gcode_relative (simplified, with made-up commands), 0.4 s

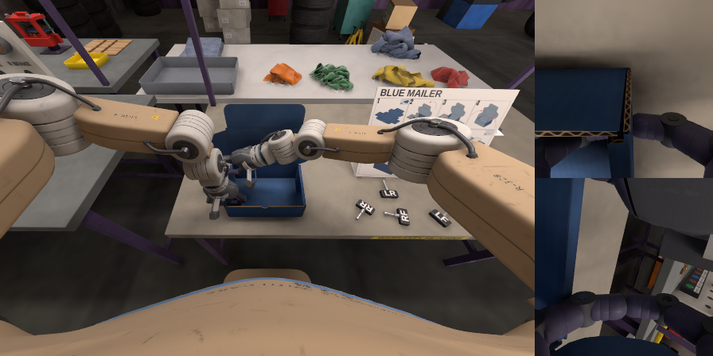R 434 155 105, 9 85 -53, -19 53 82, 0, tips 0 -6 126, 0 7 128. L 354 120 25, 9 -5 -99, 0 100 -5, 4, tips 0 12 129, 0 -9 129. Base. Head 0 55. Camera 93 0 551, 57 0 -82, 0 -100 0

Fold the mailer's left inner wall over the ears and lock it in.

T1 G91 G1 X-0.5 Y-3.4 Z-11.9
T1 M100 (thumb) 0.0 -5.3 3.1
T1 M100 (index) 0.0 6.4 5.2
T2 G91 G1 X-0.2 Y-0.3 Z0.2 A0.0 B0.0 C0.0 S0.1
